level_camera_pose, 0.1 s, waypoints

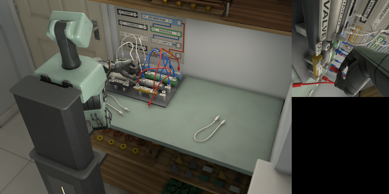R -77 1111 1484, 83 29 -48, 48 8 87, 0, tips 23 45 130, 25 62 131, 8 54 75, -13 52 67. Base. Camera 1249, -3 65 76, 100 4 0
R481778621583529452548508587000t500500500i500500500m500500500r500500500 B500500500

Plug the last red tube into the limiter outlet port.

R480779621580537453547510588000t500513493i502488493r500501500 B500500501
